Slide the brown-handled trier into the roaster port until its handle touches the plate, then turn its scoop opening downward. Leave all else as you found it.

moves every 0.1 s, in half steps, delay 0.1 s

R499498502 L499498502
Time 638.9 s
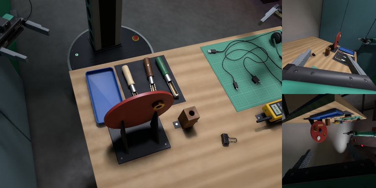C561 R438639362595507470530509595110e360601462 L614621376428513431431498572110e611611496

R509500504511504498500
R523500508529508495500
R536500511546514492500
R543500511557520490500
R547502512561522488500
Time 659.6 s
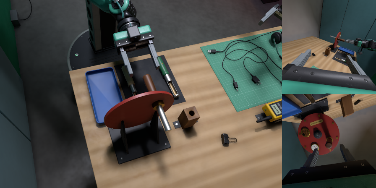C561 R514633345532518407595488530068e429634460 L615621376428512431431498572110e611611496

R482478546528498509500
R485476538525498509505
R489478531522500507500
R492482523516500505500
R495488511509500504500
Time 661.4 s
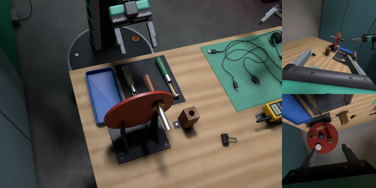C561 R511627355530541414595489529080e425634458 L615621376428512431431498572110e611611496

hold
hold
hold
hold
hold
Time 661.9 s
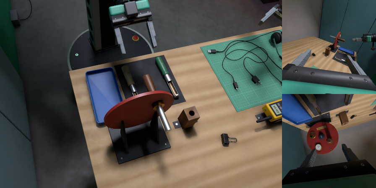C561 R511627355530541414595489529080e425634458 L615621376428512431431498572110e611611496

done
